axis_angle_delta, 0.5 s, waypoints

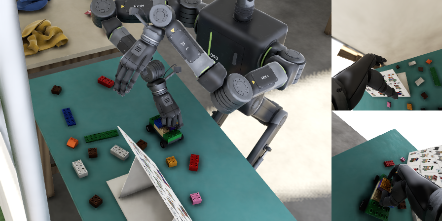R 288 -47 70, -6 4 -100, 21 98 3, 26, tips 16 18 106, 17 75 108, 6 44 74, -10 40 65, -21 39 59. L 500 -59 397, 0 0 -100, -100 0 0, 96, tips 15 12 123, 21 -106 124, 4 -106 125, -13 -107 122, -28 -104 102. Base. Camera 1291 726 1341, -56 -45 -69, -68 73 8

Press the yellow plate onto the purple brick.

right position: 0.0 -0.1 2.4; rotation: 0.99 -0.12 -0.07 7.0; gripper: 2.6; thumb: 0.0 0.0 0.0; index: 0.0 0.0 0.0; middle: 0.0 0.0 0.0; ring: 0.0 0.0 0.1; little: 0.0 0.1 0.1
left position: 0.0 0.0 0.0
base: 0.0 0.0 0.0
